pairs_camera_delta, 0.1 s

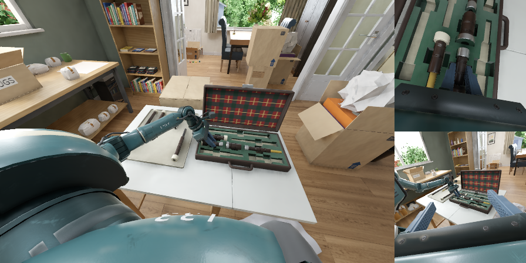R 410 154 126, -49 -54 68, 87 -38 32, 110. L 79 57 670, 61 65 45, -17 67 -73, 20. Base. Head 30 43. Camera 540, 0 -73 -68

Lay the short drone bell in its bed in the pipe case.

L: position x=+0 y=+2 z=+2 grip=-6 | head pan=-0.1 tilt=+0.0
